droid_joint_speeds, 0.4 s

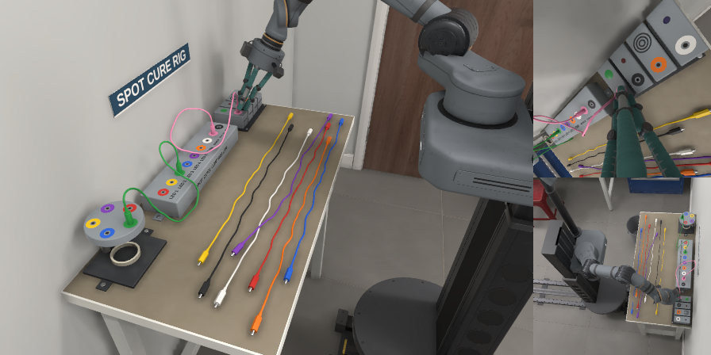R joints 60 -44 53 85 36 34 -63, 670 -186 75, 40 24 -89, 6 -97 -23, 16. Torso joints 769. Base. Camera 234 837 632, 26 -75 -61, -95 -32 -1

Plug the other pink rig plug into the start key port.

[0.01, -0.01, -0.01, 0.01, 0.01, -0.01, 0.00, 0.80, 0.001, 0.000, 0.000, 0.000]
